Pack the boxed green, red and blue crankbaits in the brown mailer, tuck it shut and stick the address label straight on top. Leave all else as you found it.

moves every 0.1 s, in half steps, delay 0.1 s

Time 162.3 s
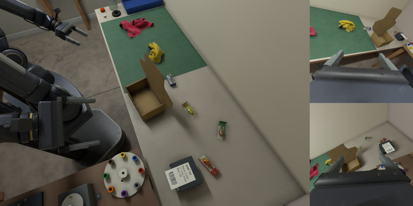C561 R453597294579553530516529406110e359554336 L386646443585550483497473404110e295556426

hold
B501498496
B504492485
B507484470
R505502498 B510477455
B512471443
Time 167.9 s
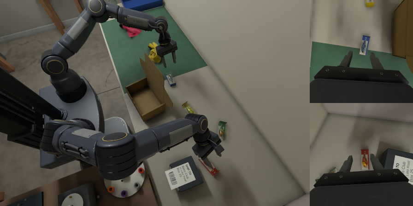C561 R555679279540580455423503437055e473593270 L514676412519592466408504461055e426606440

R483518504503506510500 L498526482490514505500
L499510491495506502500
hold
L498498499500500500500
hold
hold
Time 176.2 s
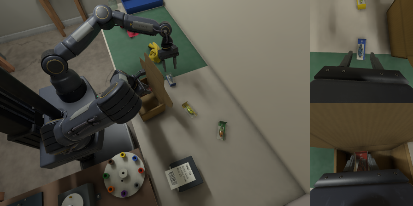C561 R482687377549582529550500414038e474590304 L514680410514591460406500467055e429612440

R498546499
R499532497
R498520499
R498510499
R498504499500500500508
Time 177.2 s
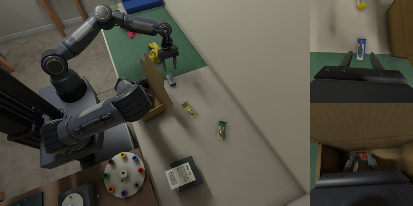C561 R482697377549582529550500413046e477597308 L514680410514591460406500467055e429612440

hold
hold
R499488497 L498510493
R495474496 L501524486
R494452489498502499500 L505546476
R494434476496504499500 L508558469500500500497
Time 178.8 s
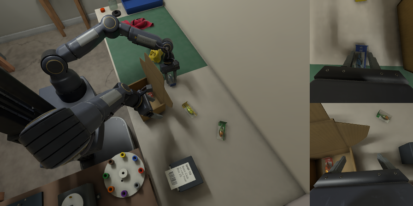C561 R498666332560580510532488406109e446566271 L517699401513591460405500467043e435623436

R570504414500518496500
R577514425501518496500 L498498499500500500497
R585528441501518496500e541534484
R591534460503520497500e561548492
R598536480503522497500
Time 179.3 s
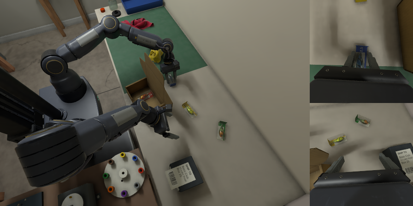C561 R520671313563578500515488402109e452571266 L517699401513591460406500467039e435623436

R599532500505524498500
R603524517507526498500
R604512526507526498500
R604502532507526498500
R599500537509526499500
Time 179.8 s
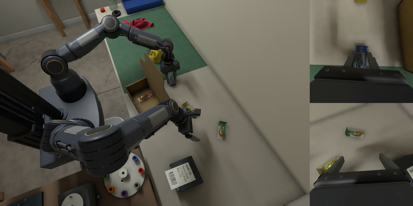C561 R548677316562578490492494401109e469586274 L517699401514591460406500467039e435623436

R596506535509526499500
R587512530508524501500
R563516520506518500500
R540516513504514500500
R519510507
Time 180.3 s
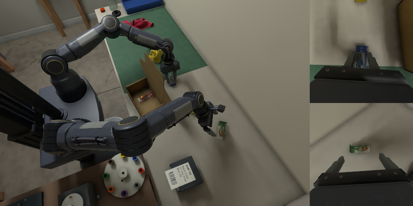C561 R568681321559579483472499404109e480601285 L517699401513591460405500467039e435623436

hold
R497496501501500498500
hold
hold
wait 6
L495488502500498500500
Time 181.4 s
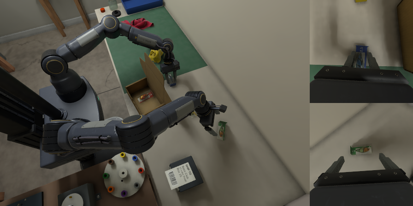C561 R569682322559579483472500404109e480602285 L517699401513591460405500467039e435623436

L492474505500494500500
R497496501 L480456518500486504500
L465440529502478507500
L448436544503470510500
L433438556503464510500e438422532
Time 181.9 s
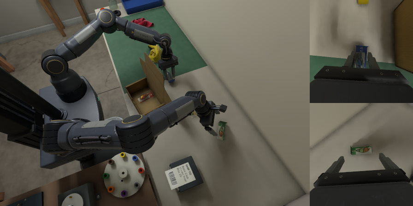C561 R569681322559579483472500404109e480602286 L512689405515592463410497456039e427611442

L424444558505462510500
L417450558505464510500
L410454555505464510500
L405458551505462508500
L402460541506462507500
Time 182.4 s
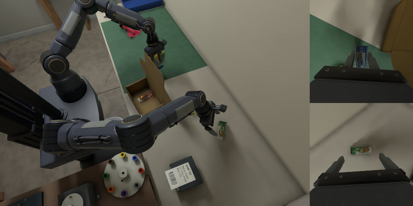C561 R569681322559579483472500404109e480602286 L491675421518594473431492428039e405589448

L398464531507462505500
L398470509507464505500
L399474489507464505500
L409480462506464502500
L426488441506464500500
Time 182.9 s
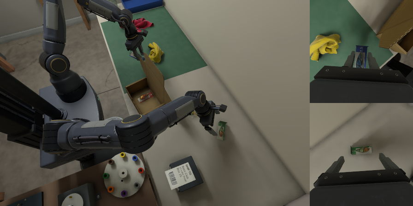C561 R569681322559579483472500404109e480602286 L464667424522597486461495408039e382569439

L451496423507466498500
L473502410505466498500
L493506407504468495500
L510506409504468495500
L524508411502466494500
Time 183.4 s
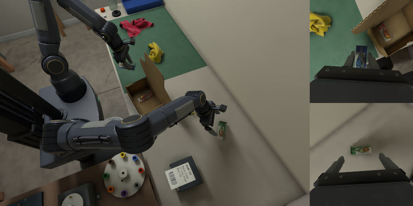C561 R569681322559579483472500404109e481602286 L456667403527596499491501400039e384562426

L534510412503466493500
L543510412504466491500
R498498499 L550510410502464490500e588506429
L556510412500462489500
L559510416501462487500
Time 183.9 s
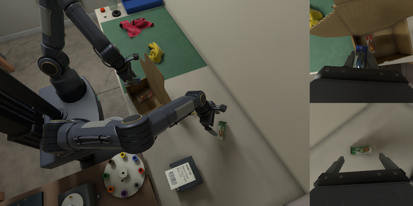C561 R569681322559579483472500404109e481602286 L467670379533594511523504403039e406563409

L558510422500466489500
L555508431500470489500
L540504451499478491500
L522502472498486495500
L509500488499494497500
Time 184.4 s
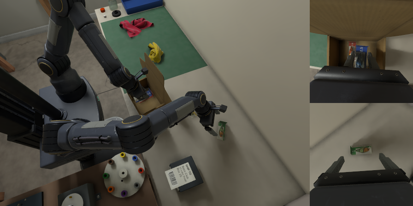C561 R569682322559579483472500404109e481602286 L480673361536591521548501412039e419569393

hold
hold
hold
L501510503
L504522506
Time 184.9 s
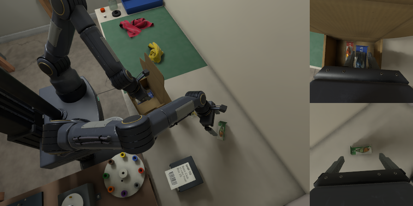C561 R569681322559579483472500404109e481602286 L482674360536591521550500413039e420569392

L511540511
L516556513
L515568510
L510568508
L503556503
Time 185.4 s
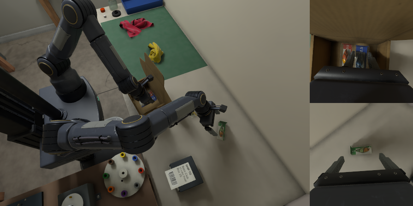C561 R569682322559579483472500404109e481602286 L486689363536591521550501413039e428577389

L499546502
L497532501
L497522501
L497510501
L497504501500498500508
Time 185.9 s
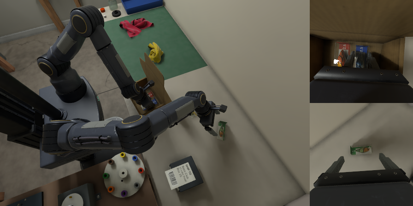C561 R569682322559579483472500404109e481602286 L486697363536591521550500413039e432582386

hold
hold
hold
hold
hold
R505508498 L498488499
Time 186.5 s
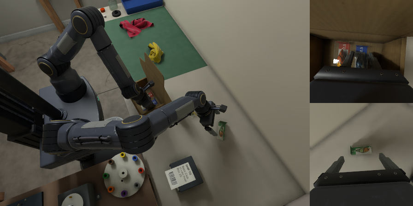C561 R569682322559579483472500404109e481602286 L486698363536591522551500414047e433582386

R515522495 L494474500
R527540491 L487452499501502498500
R537550489 L480432503
R539552487 L469418514501504498500
R534544490500500500497 L458416531501504498497
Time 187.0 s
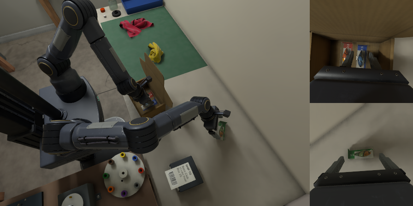C561 R577693319559579483471500404109e485613288 L482684364538590521549500413047e424573391

R524534494 L449424553501506498500
R514520497 L445436569501506498500
R507510498 L447446580500506500500
R503502499501500498497 L449450587500508500500
L451450588501510503500
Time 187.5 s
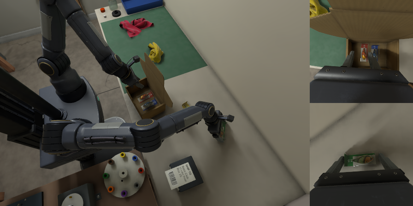C561 R582698318559579483471500404103e486620290 L469666383540590519543500410044e401560408

R497498501500500500497 L451448586500510504500
L449448587498510506500
R497498501500500500497 L449450585498512506500
L451454582498512506500
R498496499500500500497 L455462572499510504500
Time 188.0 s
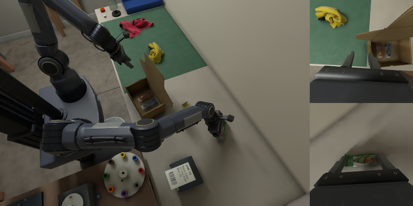C561 R582698318559579483471500404097e486620290 L456653405538591513534499406044e372556417

R498498499 L463470556500506504500
L475482535
L490492515
hold
hold
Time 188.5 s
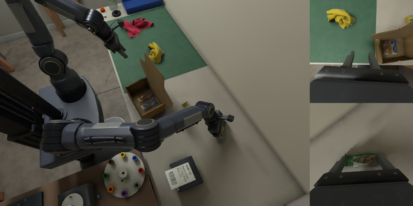C561 R582698318559579483471500404096e486621290 L451649414537592512532500405044e362555416

hold
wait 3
R496486499500498500500
R490474498 L497498501
R472458495498494499500
R452448492497490501500
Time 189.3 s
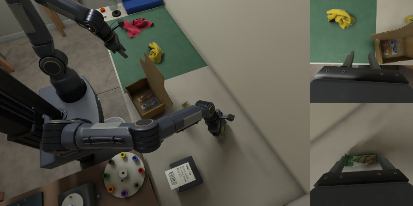C561 R579694318559579484474500403096e485615287 L451649414537592512531500405044e362555416

R427450484499488502500
R406460483499486502500e462420438
R394468480499484504500
R391472483499484504500
R389468482499482504500
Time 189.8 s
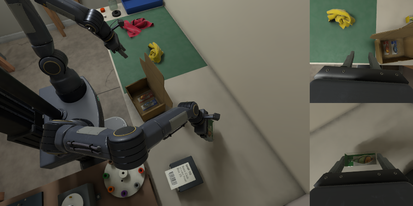C561 R555683314559580491487498401096e474593273 L451649414537592512532500405044e362555416

R391466483500482504500
R391464488501482503500
R390462496499482502500
R392462507499480502500
R392464518501478503500
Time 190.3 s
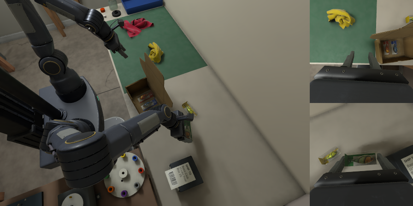C561 R527674312559581501504498400096e456575265 L451649414537592512532500405044e362555416

R398470531502478501500
R402474548502478501500
R407480562502478501500e472478506
R411486575503476499500e489488511
R422494583501476498500e512500520
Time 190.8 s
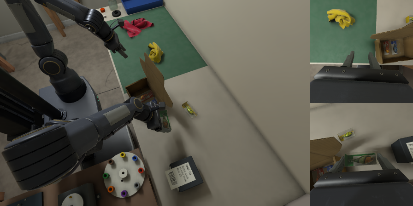C561 R501668326558581514525499403096e445566266 L451649414537592512532500405044e362555416

R428500592501476498500
R434506597503476499500
R438508603503474499500
R448512600503478499500
R452514601503482499500
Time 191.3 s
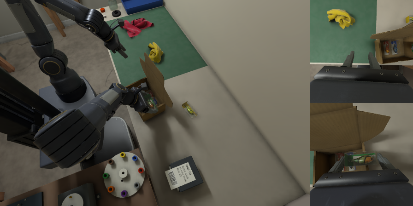C561 R485670352554579527545500411096e457571278 L451649414537592513532500405044e362555416

R462514586503490499500
R472510566501494498500e537530559
R484506537
R492502516
R497498503
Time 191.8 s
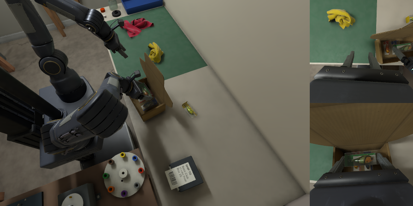C561 R479672367553579531550500414096e465577291 L451649414537592512531500405044e362555416

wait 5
R499500497
hold
hold
hold
R502510501
R506522502
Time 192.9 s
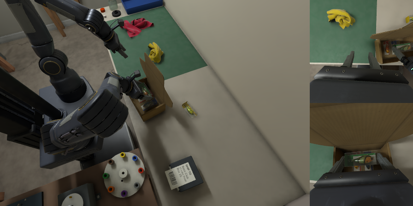C561 R479673367553579531550500414096e466578291 L451649414537592512532500405044e362555416

R510536506
R514548508
R514552508
R510548506
R505538504
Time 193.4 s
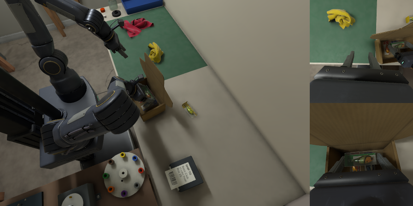C561 R482684369553579531550500414096e473588297 L451649414537592512532500405044e362555416

R502528501
R500516500
R500508500500500500508
R498502499
hold
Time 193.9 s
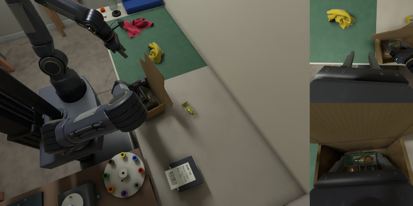C561 R483690370553579531550500414096e475592298 L451649414537592512532500405044e362555416

hold
hold
hold
R499488497
R495474496
R489450496500494500500
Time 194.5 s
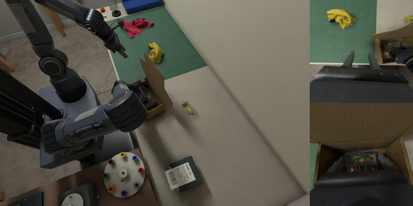C561 R483688369553579531550500414104e474589297 L451649414537592512532500405044e362555416

R483430495499488502500
R474410494497478501500e442426445
R467400498495470502460e430424438
R462394509495464502460e421430439
R461396517495464502460e426444448
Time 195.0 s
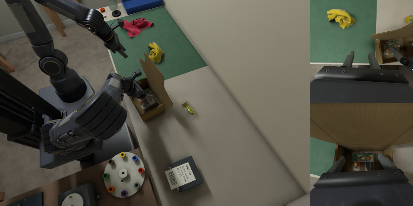C561 R477667369546580538565498424104e458571284 L451649414537592512532500405044e362555416

R463402524496466500500e443464459
R465410525496468500500
R473436520496476500460
R482460512497484501460
R492482505497492501466
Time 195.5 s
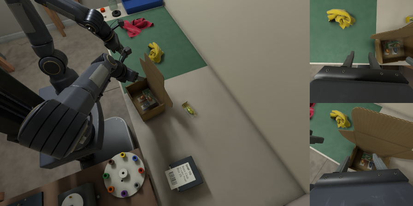C561 R469645375534582545583496444064e448565276 L451649414537592512532500405044e362555416

R496494500500498500500
hold
hold
hold
hold
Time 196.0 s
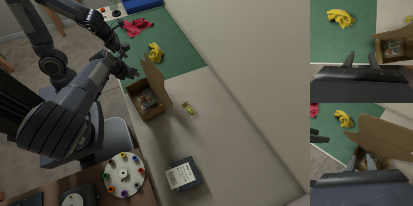C561 R468644375533583546584496446030e448565276 L451649414537592512532500405044e362555416

B496500499
B484501498
B468502497
B455503496
B451504495
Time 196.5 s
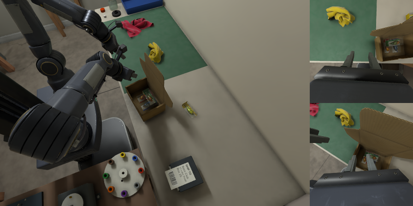C561 R460644372533583546584496446030e436565272 L443649411537592512531500405044e351555413

B457503495
L506502502 B470502496
hold
hold
hold
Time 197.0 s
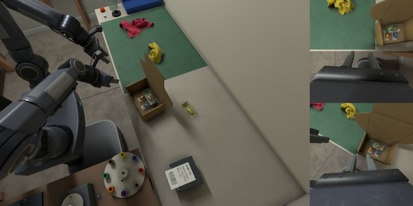C561 R444643366534582545583496444030e423565267 L428649405537592512530500405044e340555409

hold
hold
hold
hold
hold
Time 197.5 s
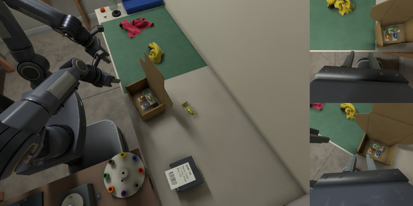C561 R445644366534583545583496444030e423565267 L429649405537592512530500405044e340555409

R510496495498496499500 L511496500502506501487
R523492490496488499500 L523492502504512501500
R541490482496480500500 L542488503505522504500
R554486476493472502500 L556484505504530506500
R565484472491468501500 L567484505506534507500
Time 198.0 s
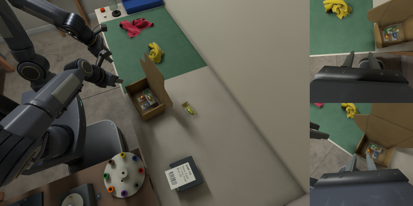C561 R452642363529584546589495454030e426569262 L436647406536593510518503402033e347556412

R567482470489464500500 L569484505507538505500
R570482469489462500500 L567486505505538504500
R570482469489462500500 L562490505503538503500
R571482466491462501500 L557492503501538503500
R574482464491460501500 L552494503499538502500
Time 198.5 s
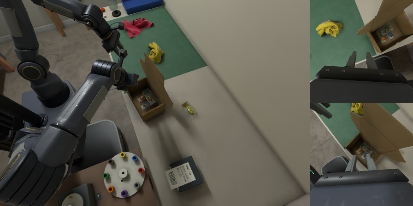C561 R471638355512588545599493486030e438583255 L454644407534594501483507402031e363561417

R578484464493460502500 L547496501499540504500
R580488465493462502500 L542498502497540503500
R585492464495462502500 L537500499496538500500e539542543
R590498467497462503500 L532500500496538500500e536550551
R587514474499462504500 L525500501494538500500e531550547
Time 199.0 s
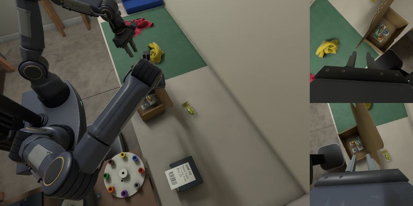C561 R493634345494591542597496523030e450597262 L466644407529595487449504414031e374571427

R580528482499464504500 L520500499493538497500e529550541
R561538492499468504500 L516500498493538497500e525550540
R539540500499474502500 L513500499491536496500e527554541
R517528505498484499500 L510500497491534495500e524550533
R503514503 L507500498491532495500
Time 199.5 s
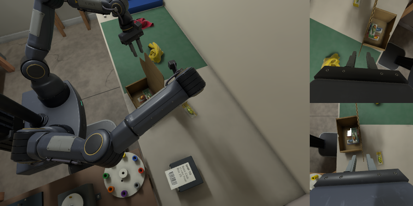C561 R510643342479590537587500549030e458608279 L472644407524593471423500437031e380584437

L503498497493524495500
R498498499500500500500 L501498498494514498500
R498498499 L499498497498506499500e508516507
hold
hold
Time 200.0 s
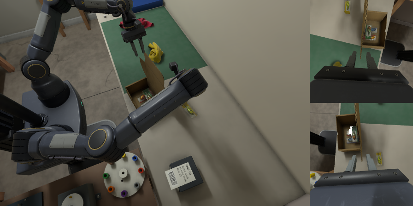C561 R510644342478591536586501551030e459608280 L473644407521591463414500450031e382589440

L498498499
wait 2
R495508502 L500508496
R493520508 L504518491
R489536513 L507536483
R487546516 L508546480
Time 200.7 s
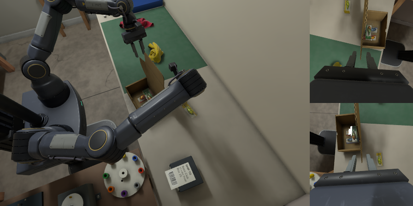C561 R510647344478591536586500551030e459610278 L473647406521591463414500449031e384590440

R485548518 L510548480
R487540516 L508540484
R492524510 L504526489
R493512506 L500512494
hold
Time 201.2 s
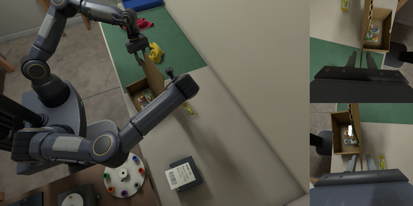C561 R507657348478591536586500551030e460614276 L476657402521591463414500449031e387594440

hold
hold
R498498499501500498470 L498498499500500500470
hold
hold
hold
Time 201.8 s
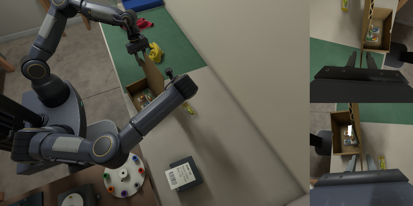C561 R507657348479591537586500551025e460614276 L476657402521591463414500449031e387594440

hold
hold
hold
hold
hold
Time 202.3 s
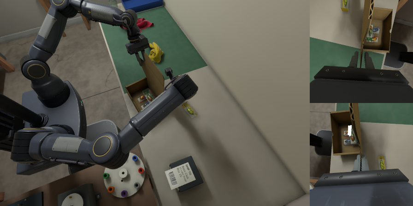C561 R507657348479591537586500551002e460614276 L476657402521591463414500449005e387594440

hold
hold
hold
R496500499500506500500 L496500499501496498500
R494500498500514500500 L495500496501488498500
R493500497500522500500 L493500495500478500500
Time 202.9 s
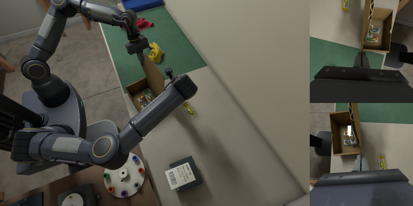C561 R507657348481591538589499546002e459613274 L475657401523591465416500446002e386593440

R491500496499530502500 L493500495500470500500
R491500496499536502500 L492500493500464500500
R488500497500538500500 L492500493500462500500
R488500497500540500500 L493500491500460500500
R488500497500540500500 L495498492500460500500
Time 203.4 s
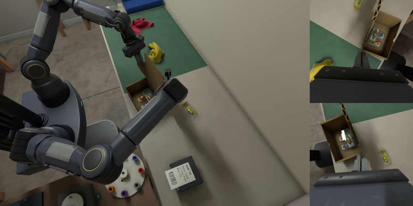C561 R505658347493591542599500516002e456609264 L474658400533591473437500422002e382585437

R489500500500540500500 L495498492500460500500
R489500500499540502500 L495498492500460500500
R489498502499540502500 L495498490500460500500
R489498502500540500500 L495498490500462500500
R489498502500538500500 L495498490500462500500
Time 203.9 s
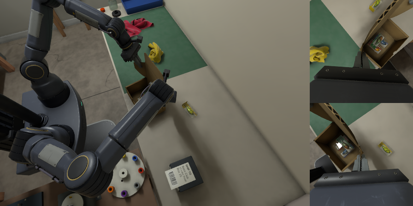C561 R502658347509590542598500479002e451601259 L473658398540591487469500405002e380576429

R489498502500538500500 L495498490500460500500
R490498505500538500500 L497498490500462500500
R490498505499540502500 L497498490500462500500e513476456
R490498505499540502500 L500498489500460500500
R490498505500538500500 L500498489500460500500
